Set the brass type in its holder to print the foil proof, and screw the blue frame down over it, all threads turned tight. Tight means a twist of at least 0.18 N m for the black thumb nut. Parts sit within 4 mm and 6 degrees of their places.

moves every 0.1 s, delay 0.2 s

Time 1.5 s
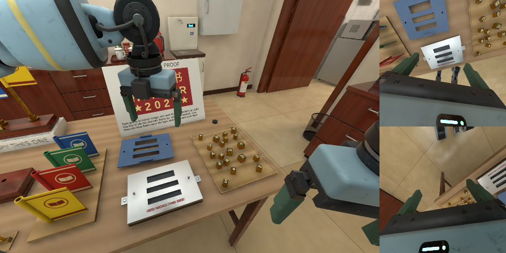C539 R550566268500600499402500521110e623523249 L480563327500600500598500480110e411521298 E512538

hold
B501499504
B503495514
B506491527
B509486540
B511483551
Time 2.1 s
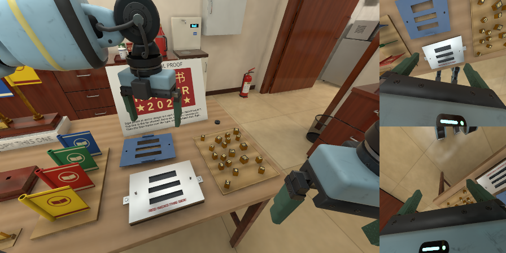C538 R550566268500600500402500521110e624523247 L480563328500600500598500480110e412521299 E512538

B513480560
B515478567
B516476572
B517476573
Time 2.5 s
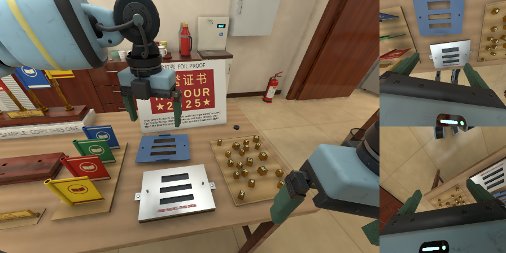C538 R550566268500600499402500521110e623523245 L480563328500600500598500480110e412521300 E512538

B517476572
B516478568
B514480562
B512483553
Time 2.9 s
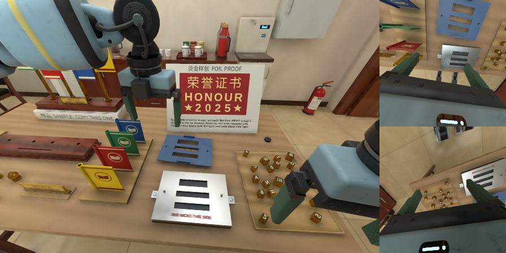C539 R550566268500600499402500521110e623523249 L480563327500600500598500480110e410521298 E512538

B509486543
B506489531
B503494518
hold
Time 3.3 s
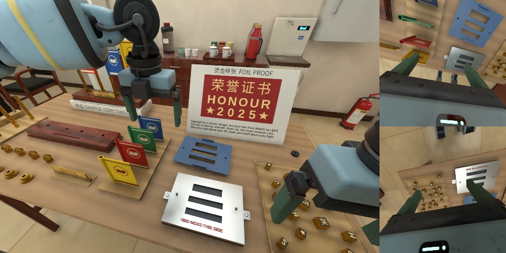C539 R550566268500600499402500521110e623523248 L480563327500600500598500480110e411521299 E512538

hold
hold
hold
hold
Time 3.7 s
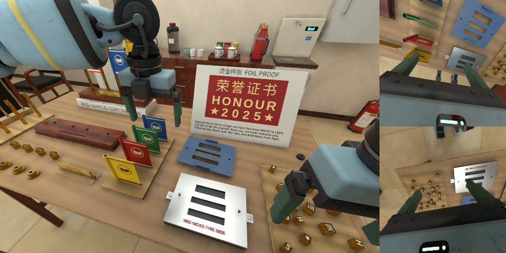C539 R550566268500600499402500521110e624523249 L480563327500600500598500480110e411521298 E512538

hold
hold
R504502503500507500500 L492500499500499500500
R510505507500515500500 L482500498500498500500
R517509512500526500500 L470500497500496500500
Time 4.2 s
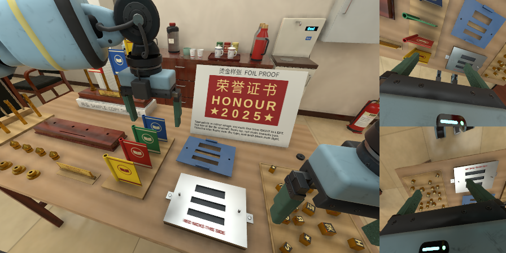C539 R550566268500600500403500523110e624523248 L480563327500600500598500480110e409521298 E512538

R523513517500537500500e512506486 L460500496500495500500
R527515519500543500500e514506483 L456500495500495500500
R528515520501544500500e512508485 L455500495500495500500
R528515520501544499500e511510488 L456500495500495500500
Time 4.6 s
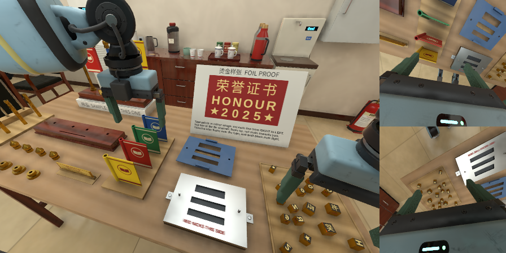C539 R560571275500600499429500570110e629526243 L463563325500600500599500487110e396524292 E512538

R528515520500544500500e509509489 L456499496499494501500
R528515520500544500500e509508489 L457499496499494501500
R528515520501544500500e507508491 L461500495500495500500
R527514519501542499500e505505493 L470500496500497500500
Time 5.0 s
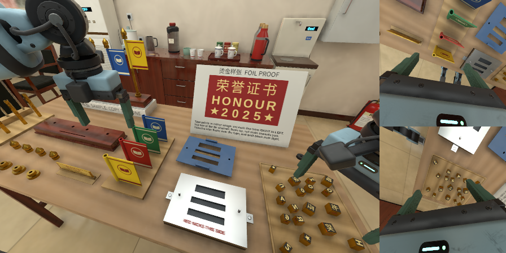C539 R571577283500600499480501598110e633530238 L446562324500600500600500495110e382528283 E512538

R524513517500538499500e504504495 L481500498500498501500
R518510513500528500500 L490500500
R512507509501517500500 L495500500
R506503505501509500500 L497500500500499500500
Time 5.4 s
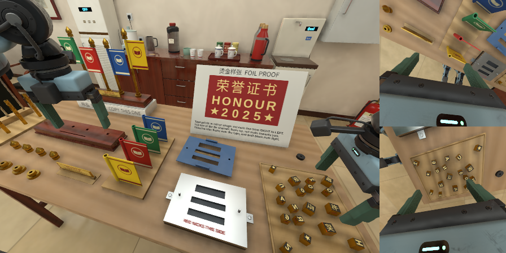C539 R583584291500600499543501590110e635533235 L434563322500600500600500499110e376530277 E512538

R502501502500505500500
L499500500
R501500500500501500500
R501500500
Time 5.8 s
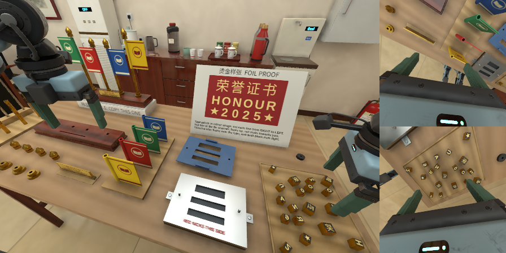C539 R585585293500600500552500586110e635533235 L433563322500600500600500500110e376531277 E512538

hold
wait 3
E491505
E467521
E435541
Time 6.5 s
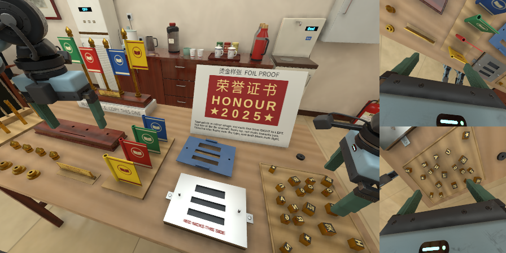C539 R585585293500600500552500585110e636533235 L433563322500600500600500500110e376531277 E512538

E408558
E398564
E409557
E438539
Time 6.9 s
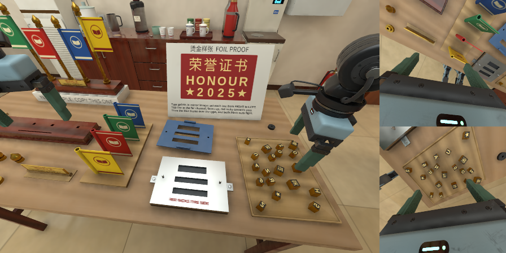C549 R564581314500600500526500597110e628530273 L409559300500600500596500528110e367527240 E496548

hold
hold
hold
hold
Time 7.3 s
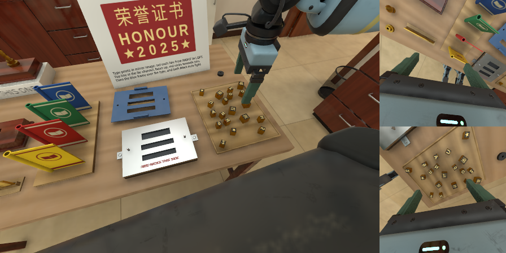C558 R539577328500600500500500600110e612526306 L394555274500600500585500552110e369523205 E480558

hold
hold
R498505505500505500460
R495511511500512500460
R491521520500522500460
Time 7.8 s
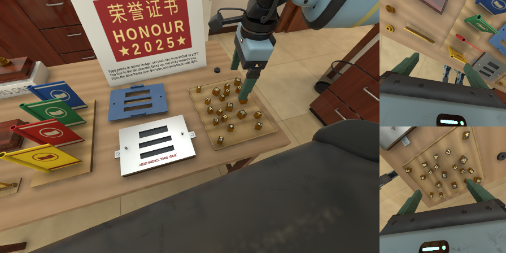C559 R537579330500600500505500600096e611526307 L394555273500600500585500553110e369523204 E480558

R488529528500532500460
R487534533500537500460e478508513
R487534533501537500470e478508512
R489528526501530500500e481509510
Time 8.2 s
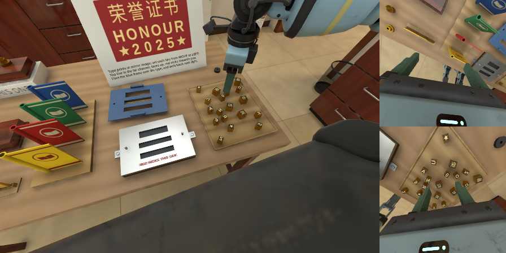C559 R533590340500600499544501590045e604530312 L394555273500600500585500553110e369523204 E480558

R493521518501520500500e486508507
R496514510501510501500
R499510503501504501500
R500505501
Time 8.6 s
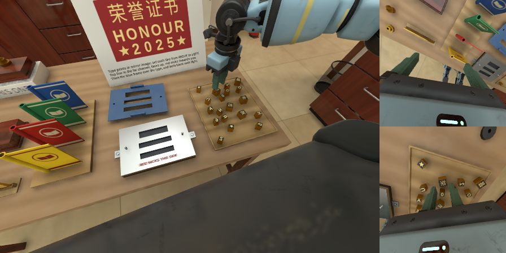C559 R530599349500600500571500571030e597533315 L394555273500600500585500553110e369523204 E480558

R500503500
hold
hold
R500500500
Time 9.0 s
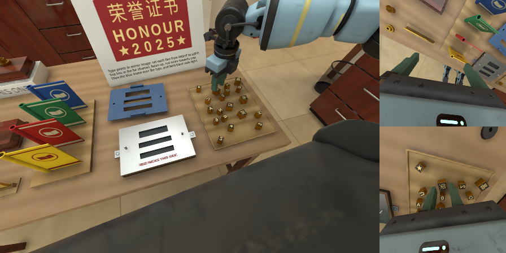C559 R530601349500600500572500570030e597533315 L394555273500600500585500553110e369523204 E480558

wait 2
R500505500
R500510500
R500511500
R500509500
R500506500
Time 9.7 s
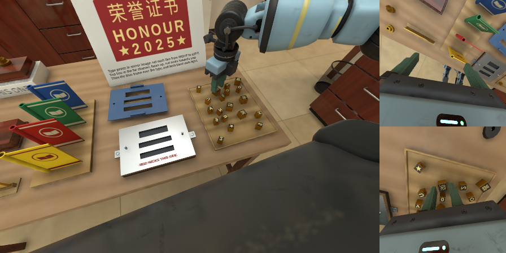C559 R530604349500600500572500570030e597535315 L394555273500600500585500553110e369523204 E480558

R500503500500500500488
hold
hold
hold
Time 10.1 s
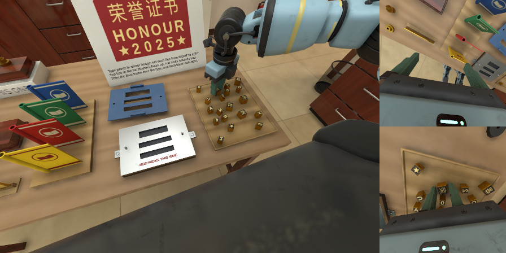C559 R530606349500600500572500570022e597536315 L394555273500600500585500553110e369523204 E480558

R499499500
R500492500500500500495
R500484500
R498479498500498500500
R494479495500496500500
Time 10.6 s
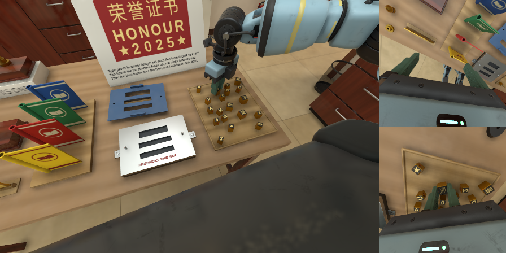C559 R530603349500600500572500570021e597534315 L394555273500600500585500553110e369523204 E480558

R484484486500490500500
R473492475499482499500e485492504
R463497466500476499500e474492507
R456499461500472500500
